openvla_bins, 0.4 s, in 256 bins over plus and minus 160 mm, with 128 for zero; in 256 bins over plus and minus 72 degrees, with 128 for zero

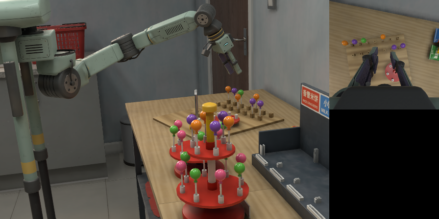R 275 -161 1693, 51 76 39, 35 23 -91, 32. Base. Camera 544, -6 -96 -28

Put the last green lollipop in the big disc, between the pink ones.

151 131 201 128 116 124 69 128 128 128
